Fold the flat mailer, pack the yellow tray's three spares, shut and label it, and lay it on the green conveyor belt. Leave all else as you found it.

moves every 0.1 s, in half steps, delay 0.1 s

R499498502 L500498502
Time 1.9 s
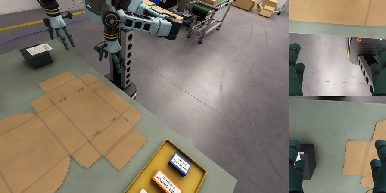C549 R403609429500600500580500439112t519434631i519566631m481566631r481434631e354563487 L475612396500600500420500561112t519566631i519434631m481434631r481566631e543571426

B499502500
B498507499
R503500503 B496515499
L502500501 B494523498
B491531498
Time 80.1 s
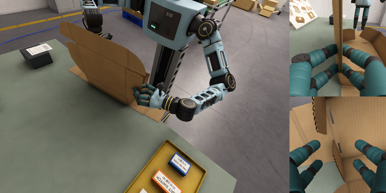C549 R454621412500600500575500434053t519465631i519534631m481534631r481466631e432569486 L506612351415518549549499587000t518506630i519494629m481496629r481509630e613607372

R497500505
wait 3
Lt500480489i501527485m501526482
hold
R499498504
hold
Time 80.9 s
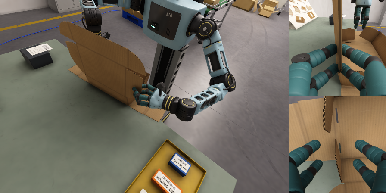C549 R453621413500600500580500440053t519465631i519534631m481534631r481466631e432569487 L506612351415519549549499587000t519506630i519494629m481496629r481509630e613607372

hold
hold
R497520513500494500500
R491542523500490500500
R489560529500486500500
R489562529500486498500e496514528
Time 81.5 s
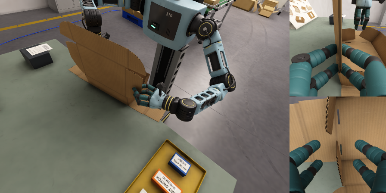C549 R452624414500600500582500443053t519465631i519534631m481534631r481466631e432570489 L506612351415519549550499587000t519506630i519494629m481496629r481509630e613607372

R493556522500488500500e498516519 Li501526485m501526482
R497546513500494500500e500514508
R499530506
L500500502i501526486m501526483
Lt499481490i501526486m501526483
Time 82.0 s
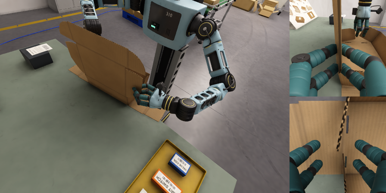C549 R451635418500600500586500448053t519465631i519534631m481534631r481466631e431573492 L506612351415519549549499587000t519506630i519494629m481496629r481509630e613607372

Li501526486m501526482
Li501527486m501526482
Li501527485m501526481
Rt500511501i500493501 Li501527485m501526482
Rt500511500i500490499 Li501527485m501526482
Rt500514499i500490499 Li501527485m501526482
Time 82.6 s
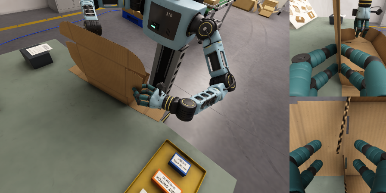C549 R451636418500600500586500448045t519470632i519532632m481534631r481466631e431574492 L506612351415519549549499587000t518506630i519494630m481496630r481508630e613607372

Rt500514498i500490498 Li501527485m501526482
Rt500513498i500490498 Li501527485m501526482
Rt500512498i500490498 Li501527485m501526482
Rt500512497i500490497 Li501527485m501526482
Rt500512496i500491497 Li501527485m501526482
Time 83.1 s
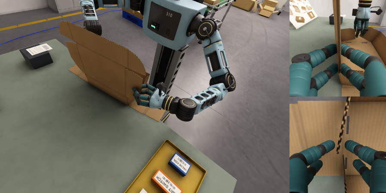C549 R451636418500600500586500448014t519488630i519519629m481534631r481466631e431574492 L506612351415519549549499587000t518506630i519494630m481496630r481508630e613607372

Rt500512496i500491497 Li501527485m501526481
Rt500511496i500491496 Li501527485m501526481
Rt499511495i500491496 Li501527485m501526481
Rt499512493 Li501527485m501526482
Rt499514491 Li501527485m501526482
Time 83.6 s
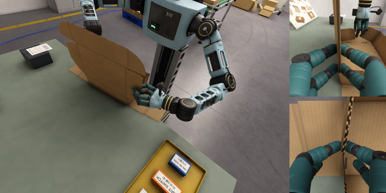C549 R451636418500600500586500448000t518500627i519514628m481534631r481466631e431574492 L506612351415519549549499587000t518506630i519493630m481496630r481508630e613607372

Rt500514490 Li501527485m501526482
Rt500514490 Li501527485m501526481
R500502498t501514490 Li501527485m501526481
R500510492 Li501527485m501526481
R503516487 Li501527485m501526482
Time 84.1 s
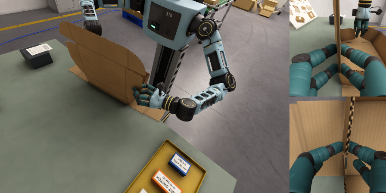C549 R451636418500600500586500448000t519503625i519516628m481534631r481466631e431574492 L506612351415519549549499587000t518506630i519493630m481496630r481508630e613607372

R505520485 Li501527485m501526482
R503518487 Li501527485m501526481
Li501527485m501527481
Li501527485m501527481
Li501527485m501527481
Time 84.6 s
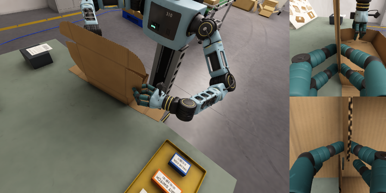C549 R451639415500600500586500448000t519504625i519517628m481534631r481466631e432575489 L506612351415519549549499587000t518506630i519493630m481495630r481508630e613607372

Li501527485m501527481
Li501527485m501527481
Rt500501499m500493500r500508500 Li501527485m501527481
Rt499502499m500496502r500504502 Li501527485m501527481
Rt499504498m500490498r500510498 Li501527485m501527481
Rt499508496m500490498r500510498 Li501527485m501527481
Rt500511494m500490498r500510498 Li502527485m501527481
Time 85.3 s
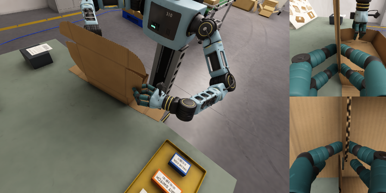C549 R451639415500600500586500448000t518501626i519516628m481528631r481472631e432575489 L506612351415519549549499587000t518506630i519493630m481495630r481508630e613607372

Rt500512493m500490498r500510498 Li502527485m501527481
Rt501513491m500490497r500510497 Li502527485m501527481
Rt501514490m500490497r500510497 Li502527485m501527481
Li502527485m501527481
Li502527485m501527481
